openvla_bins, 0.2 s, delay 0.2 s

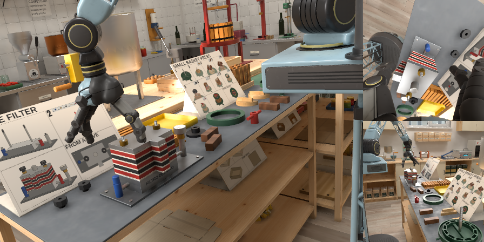R -186 41 891, 18 91 38, -94 4 35, 138, tips 0 -82 176, 30 123 159, 0 78 178, -30 125 157. Base. Camera 472, -13 -94 -30

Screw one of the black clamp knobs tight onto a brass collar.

109 148 114 113 64 104 186 128 131 128 128 128 128 128 122 128 128 128 128 128 128 128
